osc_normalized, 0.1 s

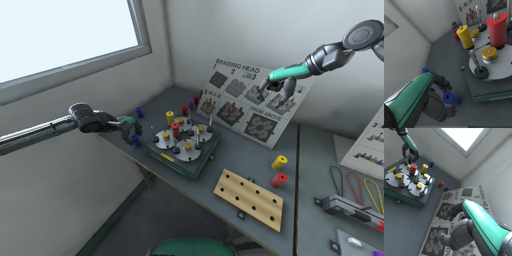R 537 -259 220, -1 0 -100, 70 71 -1, 37, tips 15 21 124, 24 73 125, 6 73 125, -10 40 66, -21 39 59. L 510 255 49, -1 -1 -100, -98 20 1, 38, tips 15 -20 125, 24 -73 126, 6 -73 125, -10 -40 66, -21 -39 60. Base. Head 1 36. Camera 155 2 469, 71 1 -71, 2 -100 0

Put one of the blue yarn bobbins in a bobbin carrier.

[0.000, 0.000, 0.000, 0.000, 0.000, 0.000, 0.22, 0.000, 0.000, 0.000, 0.000, 0.000, 0.000, 0.000, 0.000, 0.000, 0.000, 0.000, 0.000, 0.000, 0.000, 0.000, 0.000, 0.000, 0.000, 0.000, 0.000, 0.000, 0.24, 0.000, -0.022, 0.000, 0.000, 0.022, 0.000, 0.000, 0.018, 0.000, 0.000, 0.000, 0.000, 0.000, 0.000, 0.000, 0.000, 0.000, 0.000, 0.000, 0.000]
